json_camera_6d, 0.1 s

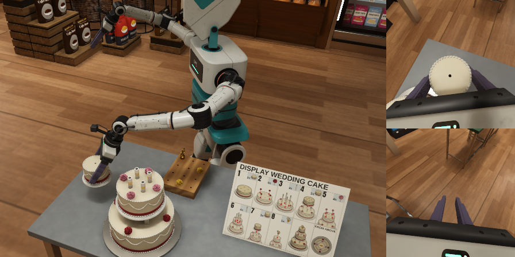R -570 -479 2032, -64 68 36, -17 -58 79, 30. L -410 177 1467, -53 73 42, -18 -58 79, 99. Base. Camera 1979, 4 -81 -59
{"right": {"position": [-0.570, -0.479, 2.032], "rotation": [-0.746, -0.451, -0.490, -0.169, -0.583, 0.795], "gripper": 0.030}, "left": {"position": [-0.410, 0.177, 1.467], "rotation": [-0.827, -0.349, -0.440, -0.177, -0.582, 0.794], "gripper": 0.099}, "base": [0.000, 0.000, 0.000]}

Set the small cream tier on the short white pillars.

{"right": {"position": [-0.570, -0.479, 2.032], "rotation": [-0.747, -0.451, -0.489, -0.169, -0.582, 0.795], "gripper": 0.030}, "left": {"position": [-0.380, 0.144, 1.436], "rotation": [-0.829, -0.347, -0.438, -0.174, -0.584, 0.793], "gripper": 0.090}, "base": [0.000, 0.000, 0.000]}
